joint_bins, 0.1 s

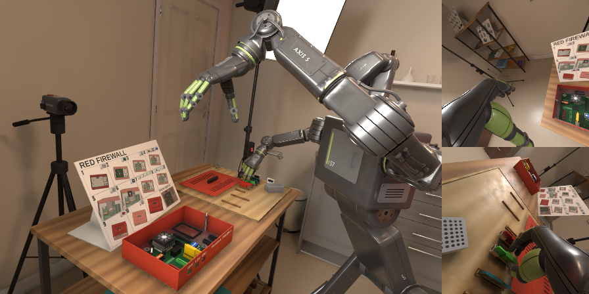R joints 101 130 -121 98 123 -52 -102, 188 -566 54, 21 -15 -97, 70 71 4, 20, tips 15 29 124, 23 64 125, 7 64 126, -10 40 66, -22 39 59. L joints 111 23 -69 72 71 -98 44, 577 120 479, 0 0 -100, -100 0 0, 96, tips 15 12 123, 21 -106 124, 4 -106 125, -13 -107 122, -28 -104 102. Torso joints 442. Base. Camera 708 723 568, -25 -93 -25, -97 23 11

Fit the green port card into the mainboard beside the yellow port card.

129 128 127 127 128 128 128 54 128 128 128 128 128 128 128 128 128 128 128 128 128 128 128 128 128 128 128 128 128 128 255 128 128 128 128 128 128 128 128 128 128 128 128 128 128 128 128 128 128 128
